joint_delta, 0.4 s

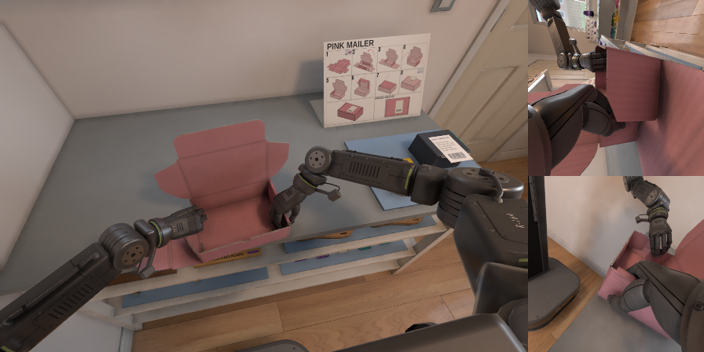R joints 57 44 -83 84 113 -64 -68, 428 -139 25, -25 2 -97, -13 99 6, 5, tips 14 36 103, 18 53 104, 4 54 104, -11 53 102, -23 54 92. L joints 21 47 -51 111 52 -29 -59, 477 98 44, 66 -10 -75, 3 99 -12, 0, tips 13 -34 104, 18 -44 106, 4 -43 106, -11 -42 101, -23 -40 91. Torso joints 757. Base. Head -11 50. Camera 128 -16 622, 62 -13 -77, -20 -98 0

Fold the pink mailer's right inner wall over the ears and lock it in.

R507443491401531422509495t499511496i500496499m500501500r500499500l500500500 L504498496494507502495500t504473487i498520489m500505498r501507496l500500500 B500500500
